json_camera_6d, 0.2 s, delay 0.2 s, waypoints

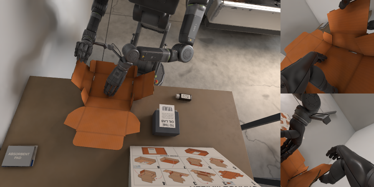R -282 -153 752, -19 96 -21, 39 -12 -91, 66, tips 15 6 124, 21 86 125, 4 87 125, -13 87 122, -27 88 110. L -156 -49 838, -22 38 90, 53 -73 44, 96, tips 15 12 122, 21 -105 125, 4 -105 125, -13 -105 122, -28 -103 103. Base. Camera 1570, 10 -41 -90
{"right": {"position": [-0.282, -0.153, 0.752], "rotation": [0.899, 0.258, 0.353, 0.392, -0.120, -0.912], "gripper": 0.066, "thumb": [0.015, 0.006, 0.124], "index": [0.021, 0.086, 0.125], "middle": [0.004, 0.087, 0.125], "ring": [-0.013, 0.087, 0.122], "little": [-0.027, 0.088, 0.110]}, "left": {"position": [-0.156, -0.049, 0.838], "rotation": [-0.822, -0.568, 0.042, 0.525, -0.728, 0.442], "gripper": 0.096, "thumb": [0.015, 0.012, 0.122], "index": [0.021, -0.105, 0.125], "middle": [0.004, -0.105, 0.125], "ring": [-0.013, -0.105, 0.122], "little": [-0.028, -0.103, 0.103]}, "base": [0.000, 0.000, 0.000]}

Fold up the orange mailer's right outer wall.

{"right": {"position": [-0.224, -0.149, 0.747], "rotation": [0.884, 0.269, 0.382, 0.422, -0.109, -0.900], "gripper": 0.062, "thumb": [0.015, 0.010, 0.125], "index": [0.021, 0.086, 0.125], "middle": [0.004, 0.086, 0.125], "ring": [-0.013, 0.087, 0.122], "little": [-0.027, 0.090, 0.109]}, "left": {"position": [-0.156, -0.044, 0.853], "rotation": [-0.823, -0.567, 0.033, 0.525, -0.737, 0.425], "gripper": 0.087, "thumb": [0.019, 0.008, 0.123], "index": [0.021, -0.105, 0.125], "middle": [0.004, -0.107, 0.126], "ring": [-0.012, -0.106, 0.122], "little": [-0.028, -0.103, 0.103]}, "base": [0.000, 0.000, 0.000]}
